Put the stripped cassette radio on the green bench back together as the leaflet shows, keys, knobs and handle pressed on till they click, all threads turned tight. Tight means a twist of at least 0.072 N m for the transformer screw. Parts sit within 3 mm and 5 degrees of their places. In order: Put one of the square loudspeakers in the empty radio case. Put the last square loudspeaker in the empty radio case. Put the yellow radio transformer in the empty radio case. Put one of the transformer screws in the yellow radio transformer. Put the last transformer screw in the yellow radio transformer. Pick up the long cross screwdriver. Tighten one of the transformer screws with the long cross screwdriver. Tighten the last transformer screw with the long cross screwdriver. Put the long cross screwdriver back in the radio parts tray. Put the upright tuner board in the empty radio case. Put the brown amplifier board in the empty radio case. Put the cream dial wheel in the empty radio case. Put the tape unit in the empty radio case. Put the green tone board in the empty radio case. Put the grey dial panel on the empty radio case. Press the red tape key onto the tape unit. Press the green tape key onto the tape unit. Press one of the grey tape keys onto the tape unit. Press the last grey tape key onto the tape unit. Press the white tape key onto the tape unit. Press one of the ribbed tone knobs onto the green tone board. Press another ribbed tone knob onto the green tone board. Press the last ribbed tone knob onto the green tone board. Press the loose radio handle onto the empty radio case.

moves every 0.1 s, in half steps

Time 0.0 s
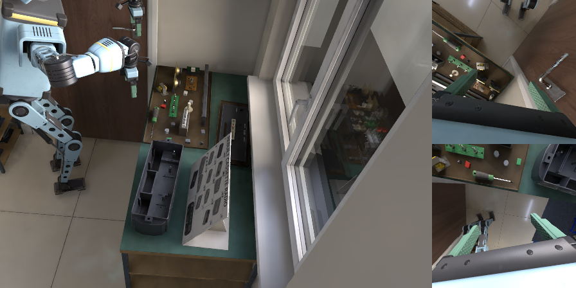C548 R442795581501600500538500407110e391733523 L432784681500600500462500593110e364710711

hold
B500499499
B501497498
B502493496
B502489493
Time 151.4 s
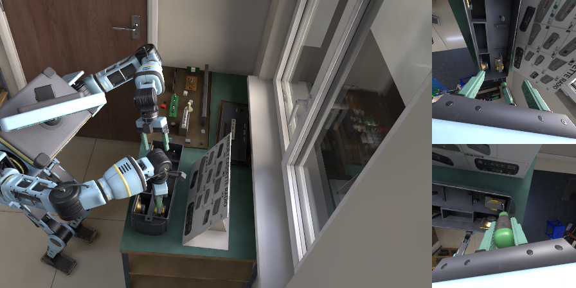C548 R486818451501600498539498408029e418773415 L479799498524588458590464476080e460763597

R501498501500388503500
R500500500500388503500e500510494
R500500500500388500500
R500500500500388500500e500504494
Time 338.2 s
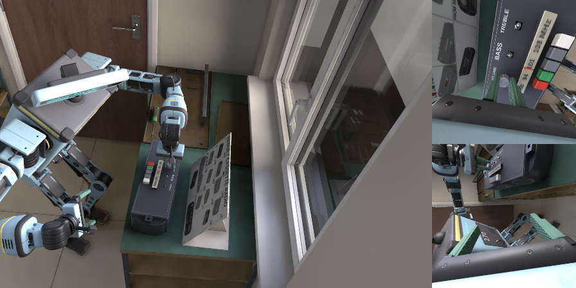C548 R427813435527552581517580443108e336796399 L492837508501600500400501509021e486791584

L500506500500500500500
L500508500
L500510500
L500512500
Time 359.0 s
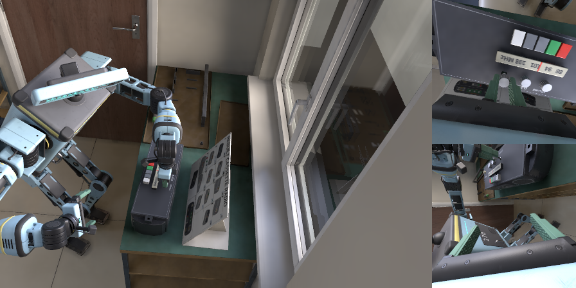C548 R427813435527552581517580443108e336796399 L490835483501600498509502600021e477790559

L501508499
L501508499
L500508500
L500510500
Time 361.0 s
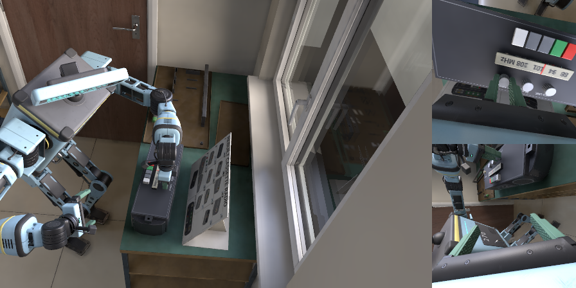C548 R427813435527552581517580443108e336796399 L490838483501600498509502600021e477792559

L500514500
L503516500
L503518500
L503518500
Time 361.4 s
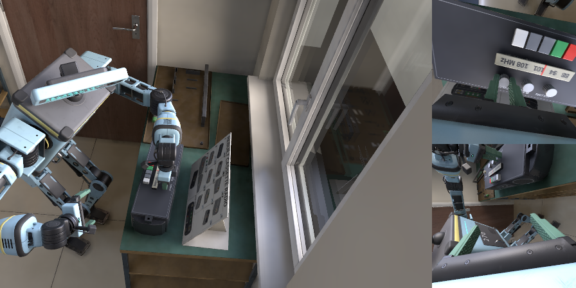C548 R427813435527552581517580442108e336796399 L490839483501600498509502600021e477792559

L503520500501500501500
L501522501
hold
L501524501501500501500
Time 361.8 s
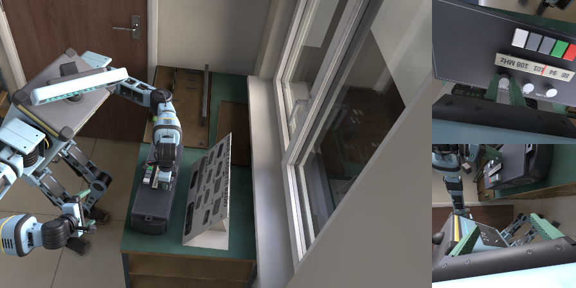C548 R427813435527552581517580442108e336796399 L490839483501600498509502600021e477793559

L503502500500500500500
hold
hold
hold
hold
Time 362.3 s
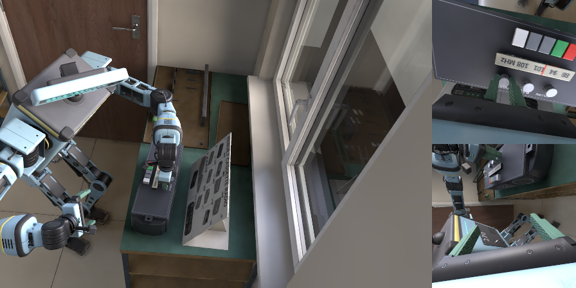C548 R427813435527552581517580443108e336796399 L490839483500600498509502600021e477792559

L501502499500500500510
L501502499500500500508
L500500500
L500488503
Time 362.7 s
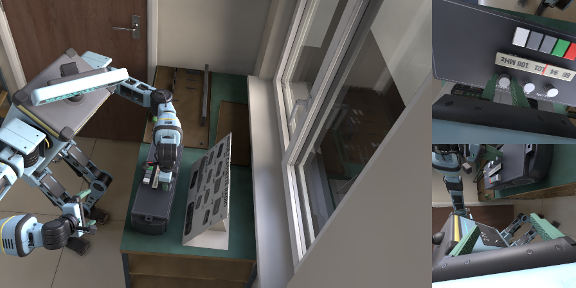C548 R427813435527552581517580443108e336796399 L490839483500600498509502600029e477793559

L502470504500498500500
L502460513500496500500
L504460525500494500500
L511470545500488500500
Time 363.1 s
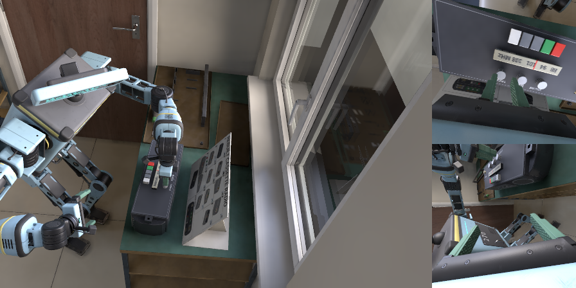C548 R427813435527552581517580443108e336796399 L491832486501600498507502600029e478789562

L515484561500482500503
L520496582500476500500
L523502604500472503503
L527506617500470503500
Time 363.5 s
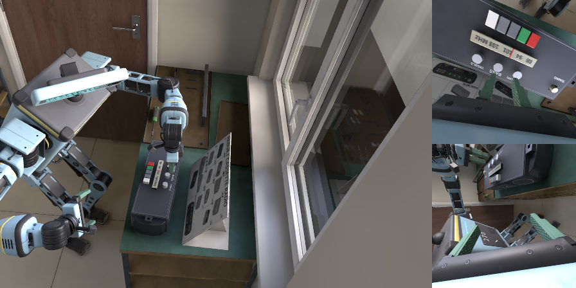C548 R427813435527552581517580443108e336796399 L495830503501600498490502599034e484789579

L528506622501468501500
L528506619501466501500
L528506619501466501503
L530506620501468501500
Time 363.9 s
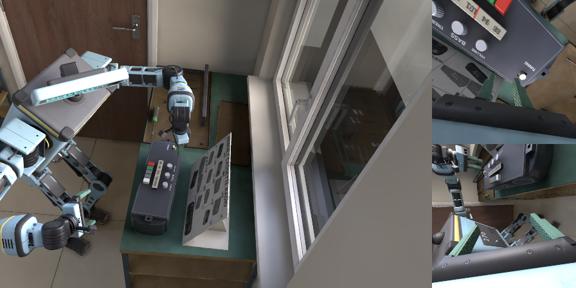C548 R427813435527552581517580443108e336796399 L501831529501600498465502594037e486792605

L528506622501468501500
L528506622501466501500
L528506622501466501504e469498598
L528506619501468501500
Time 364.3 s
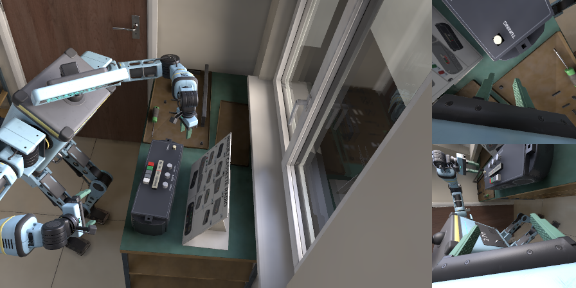C548 R427813435527552581517580443108e336795399 L507832556501600499443501582041e481793627

L528504619500468500500
L527506620500466500500
L528506622501466501503
L528506622501466501500
